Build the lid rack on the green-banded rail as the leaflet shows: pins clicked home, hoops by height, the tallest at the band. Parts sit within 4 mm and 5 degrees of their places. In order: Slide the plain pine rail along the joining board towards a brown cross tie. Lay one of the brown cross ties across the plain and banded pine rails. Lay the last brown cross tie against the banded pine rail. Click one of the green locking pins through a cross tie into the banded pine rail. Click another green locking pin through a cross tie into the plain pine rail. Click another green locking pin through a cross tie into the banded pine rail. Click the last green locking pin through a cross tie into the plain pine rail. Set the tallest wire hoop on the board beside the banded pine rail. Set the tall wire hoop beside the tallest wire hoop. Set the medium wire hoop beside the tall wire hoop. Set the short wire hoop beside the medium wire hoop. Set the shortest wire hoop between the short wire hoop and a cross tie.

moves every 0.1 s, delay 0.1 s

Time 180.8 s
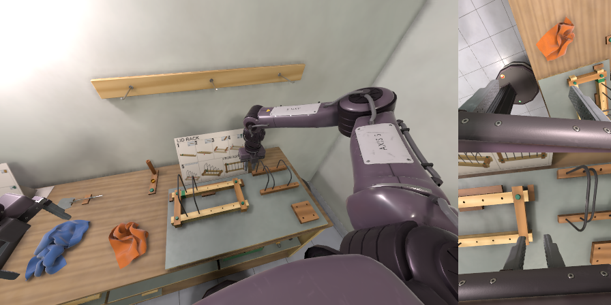C544 R528645370500600500597500524028e576543325 L392599274500600500516500599110e381519201

R555502520
R543513515
R527523509e501517501
R513524503e497517503
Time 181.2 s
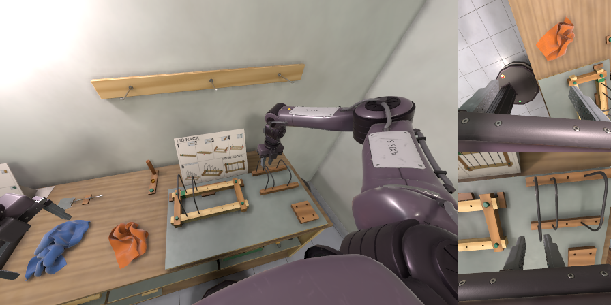C544 R548649379500600500597500524028e585546322 L392599274500600500516500599110e381519202

R503519500e495513504
R499509499e495506504
hold
hold
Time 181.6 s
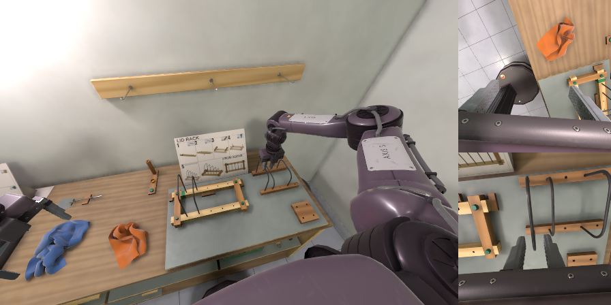C544 R550656379500600500597500524028e585551322 L392600274500600500516500599110e381519201

hold
R500500499
R500500499
R499500499
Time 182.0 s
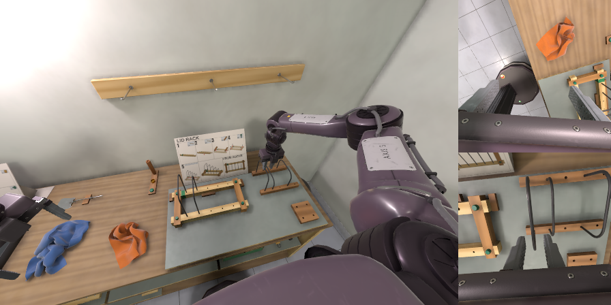C544 R550656380500600500597500524028e584551323 L392600274500600500516500599110e381519201

hold
hold
R500499498
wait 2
R500505499
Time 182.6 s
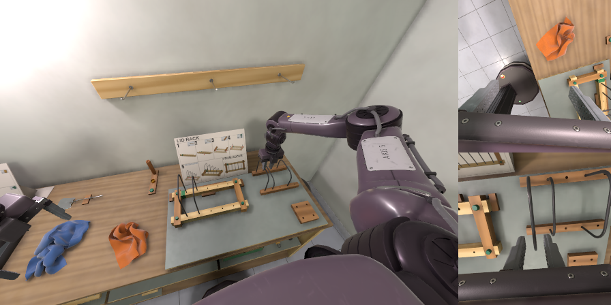C544 R550656379500600500597500524028e584551323 L392600274500600500516500599110e381519201

R499511498500499500500
R499513498
R500512499
R500511499
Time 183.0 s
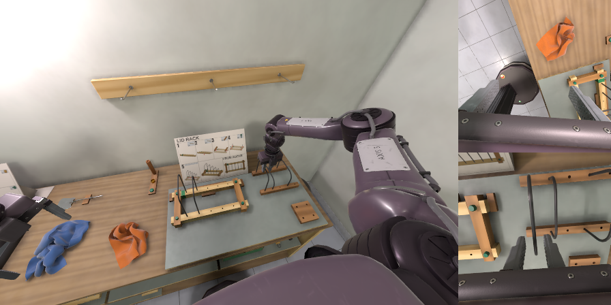C544 R550661379500600500597500525028e583553323 L392600274500600500516500599110e381519201

R500509499500500500472
R500505498
hold
hold
